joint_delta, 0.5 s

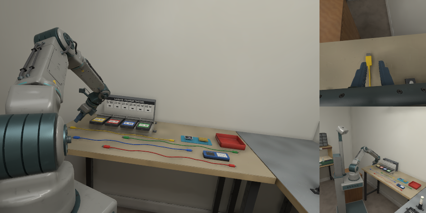R joints -50 54 -31 84 74 66 -123, 527 430 55, -20 58 -79, 95 32 0, 25. Torso joints 479. Base. Camera -110 -335 401, 89 38 -25, 41 -91 9

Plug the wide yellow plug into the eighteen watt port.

R492508514516517472481500 B500500500
